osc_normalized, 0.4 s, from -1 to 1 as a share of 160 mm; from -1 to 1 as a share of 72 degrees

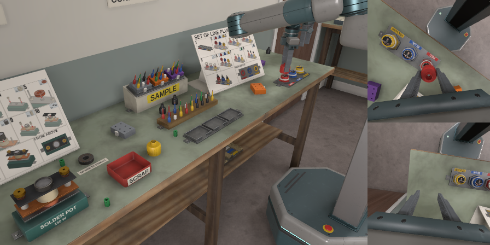R 450 -363 138, 0 0 -100, 0 100 0, 60. L 391 -39 88, 0 1 -100, -69 73 0, 49. Base. Camera -267 1393 651, 60 -62 -52, -72 -70 0

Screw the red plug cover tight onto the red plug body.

[0.000, 0.000, 0.000, 0.000, 0.000, 0.000, 0.07, -0.003, -0.023, 0.003, 0.000, 0.000, 0.006, 0.32, 0.000, 0.000, 0.000]
